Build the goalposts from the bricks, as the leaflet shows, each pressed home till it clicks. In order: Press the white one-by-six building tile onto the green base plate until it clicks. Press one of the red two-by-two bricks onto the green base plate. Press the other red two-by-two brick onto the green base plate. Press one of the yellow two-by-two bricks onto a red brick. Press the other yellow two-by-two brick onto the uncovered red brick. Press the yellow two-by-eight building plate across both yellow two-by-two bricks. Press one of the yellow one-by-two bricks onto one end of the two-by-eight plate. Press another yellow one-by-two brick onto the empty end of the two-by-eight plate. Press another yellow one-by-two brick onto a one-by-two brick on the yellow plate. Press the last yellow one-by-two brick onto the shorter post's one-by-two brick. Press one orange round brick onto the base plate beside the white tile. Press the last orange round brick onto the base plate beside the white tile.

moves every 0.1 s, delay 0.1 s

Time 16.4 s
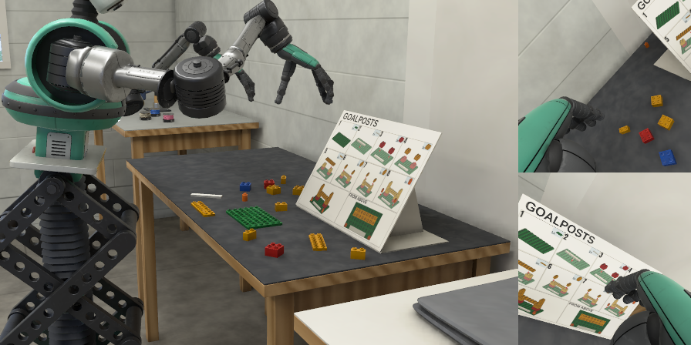C513 R526540631500600500599500516096t515488623i521606624m504606625r487607622l472604602e473526554 L480550729500600500401500484096t515512623i521394624m504394625r487393622l472396602e394553753

hold
R500504500e500498497 L500503500
R501512500e502498494 L500511500e500508502
R501519500e504504493 L501520500500500501500e500515504
R501521501e505510494 L501522500e501519504
R500515500e504508495 L501515500e502517503
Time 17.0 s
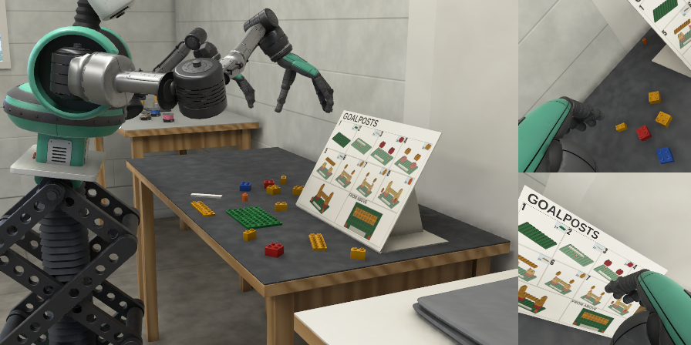C513 R527548631500600500599500516096t515488623i521606624m504606625r487607622l472604602e474527551 L480557729499600500401499484096t515512623i521394624m504394625r487393622l472396602e393558754

R499505500e502501496 L499506500500500499500e500509503
R498497500e500496497 L498498500
hold
L499499500
hold
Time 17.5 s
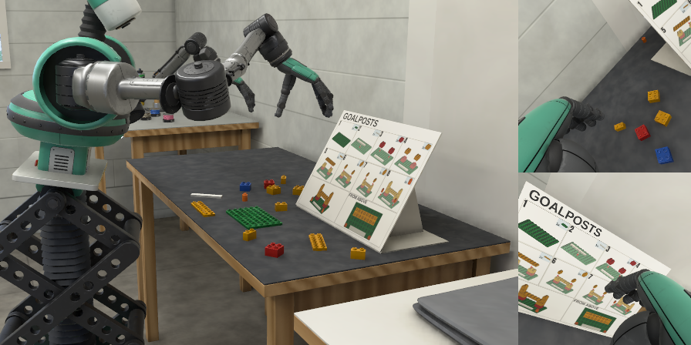C513 R526548631500600500599500516096t515488623i521606624m504606625r487607622l472604602e475527550 L479558729500600500401500484096t515512623i521394624m504394625r487393622l472396602e394560755

hold
R499501501501500501500
R497504503504500503500
R495509507510500506500
R492513513517502510500e496510492
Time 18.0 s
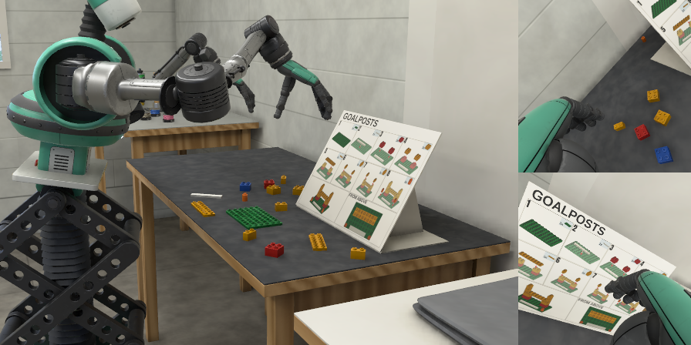C513 R525550633497600504599502516096t515488623i521606624m504606625r487607622l472604602e475528550 L479558729500600500401500484096t515512623i521394624m504394625r487393622l472396602e394560755

R489516518523503515500e494512489
R486514521529505520500e492515487
R484510522535509524500e489519484
R485503521539513529500e486521482
R490493518543517534500e484522481
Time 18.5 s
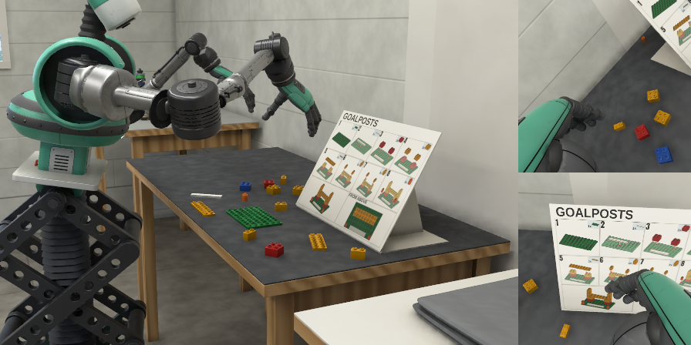C513 R517556645468579552595529513096t515488623i521606624m504606625r487607622l472604602e471535544 L480558729500600500401500484096t515512623i521394624m504394625r487393622l472396602e394560755

R499483511546522538500e481521479
R511477500548526542500e478521478
R525473485549529545500e476518478
R539476468549533547500e474516478
R549484451548535548500e473513478
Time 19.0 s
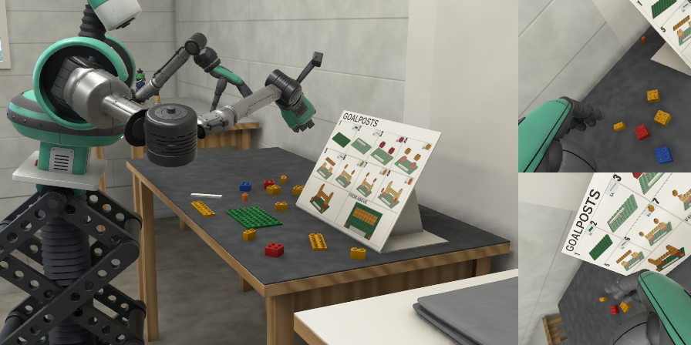C513 R526540645488475596555579527096t515488623i521606624m504606625r487607622l472604602e459547532 L480558729500600500401500484096t515512623i521394624m504394625r487393622l472396602e393560755

R555496436546536547500e473510479
R556510424543537545500e474507481
R550523416541537542500e475504483
R541533414538536538500
R530541416533534534500
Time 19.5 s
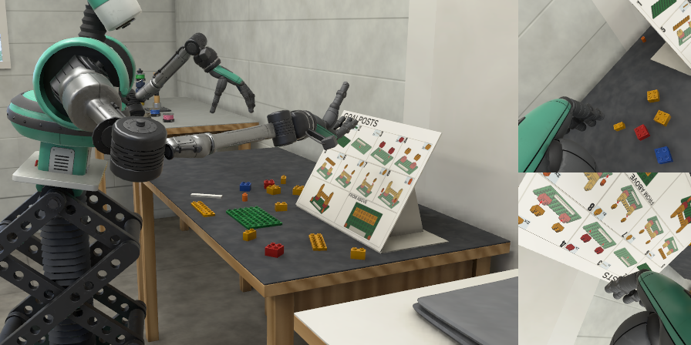C513 R556546604575446537520572566096t515488623i521606624m504606625r487607622l472604602e446550522 L480558729500600500401500484096t515512623i521394624m504394625r487393622l472396602e394560755

R518543423529531529500
R509541433524528525500
R503536445519524520500
R499528458514518514500
R497519473509512509500
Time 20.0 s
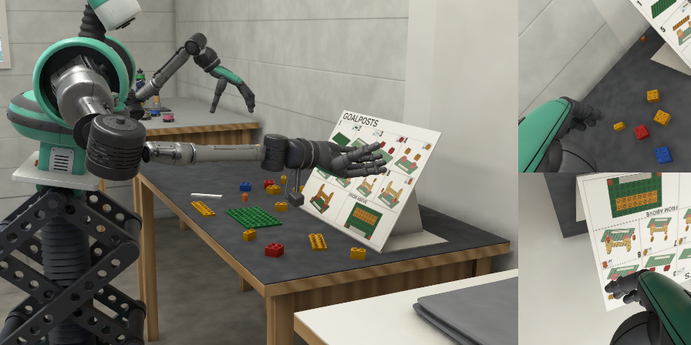C513 R562566571596478482527553580096t515488623i521606624m504606625r487607622l472604602e439548518 L480558729500600500401500484096t515512623i521394624m504394625r487393622l472396602e394561755

R498509486504507505500
R499503496
hold
hold
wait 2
R500500500503501501500
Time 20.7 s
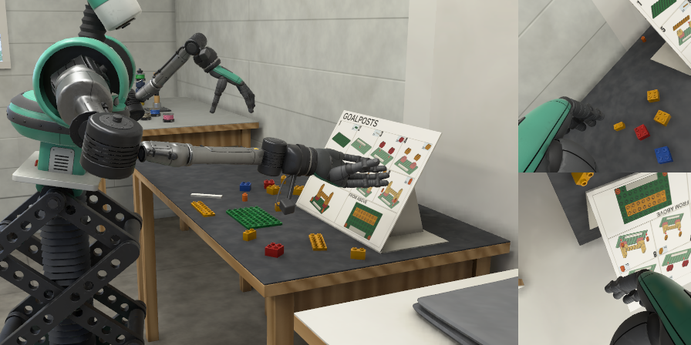C513 R561570566595485473531550581096t515488623i521606624m504606625r487607622l472604602e438547517 L480558729500600500401500484096t515512623i521394624m504394625r487393622l472396602e394560755

R499501500509504503500e499506502
R496503501517508506500
R492506501526513511500e498511503
R487510503534517516500e498514504
R480517506540520520500e496516504
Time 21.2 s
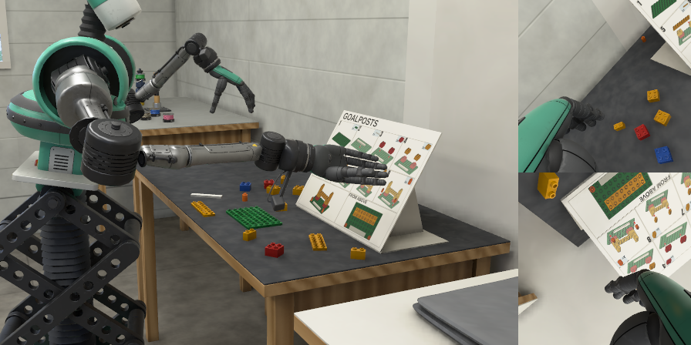C513 R558574566589514456540524588096t515488623i521606624m504606625r487607622l472604602e437552518 L479559729500600500401500484096t515512623i521394624m504394625r487393622l472396602e394560755

R471521510543521524500e493517504
R462524515544521528500e492518505
R455523520543521532500e491518505
R449520524539519533500e490518505
R447514525534516532500e488516505
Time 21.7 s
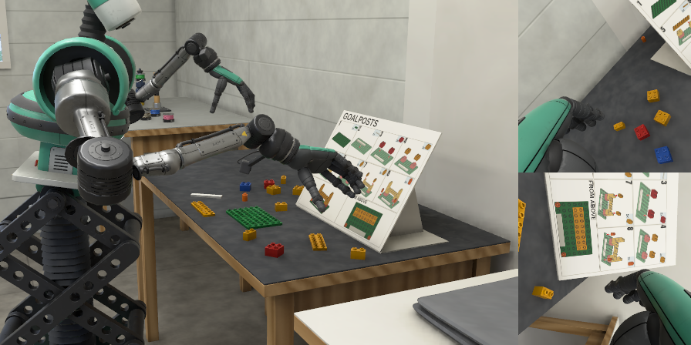C513 R539587573550579465567491574096t515488623i521606624m504606625r487607622l472604602e434559520 L479558729500600500401500484096t515512623i521394624m504394625r487393622l472396602e394561755

R448508522528513530500e488514504
R454502518522510526500e490511503
R464501514516507520500e493509503
R477499509510504513500e496505502
R489499504504501507500e499502501
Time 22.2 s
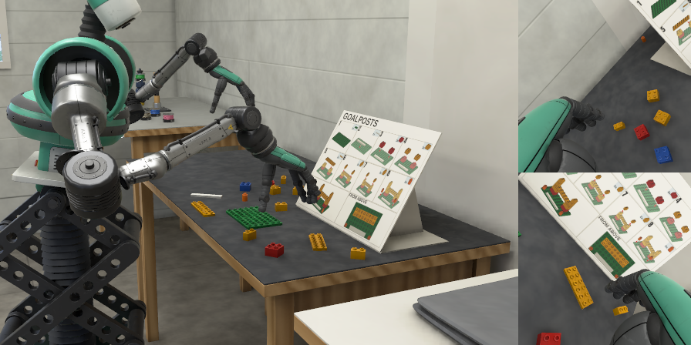C513 R513590584504600498583498556096t515488623i521606624m504606625r487607622l472604602e428566522 L479558729500600500401500484096t515512623i521394624m504394625r487393622l472396602e394561755

R497499501501500502500
hold
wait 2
Ri499500500m500491500r500498500
Ri497500500m500470494r500475500l501490505
Ri495500500m501448474r501445484l504460505
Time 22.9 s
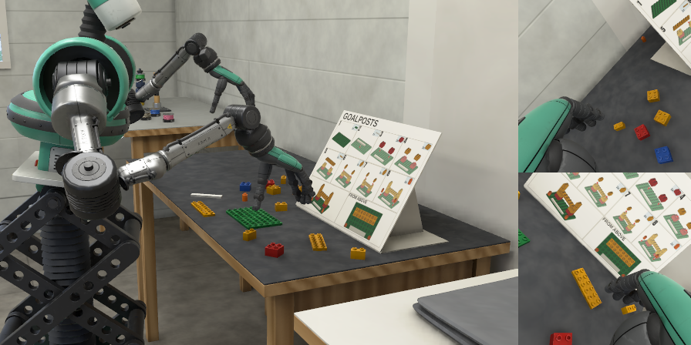C513 R512590585500600500583500556096t515488623i520606624m504593624r487599622l472602604e427566522 L480558729500600500401500484096t515512623i521394624m504394625r487393622l472396602e394560755

Ri495500500m502451454r502442458l507438483
Rm502472458r502464447l506450456
Rr501489464l503478457
Rr501499486l500499478
Rr500501497l500500494
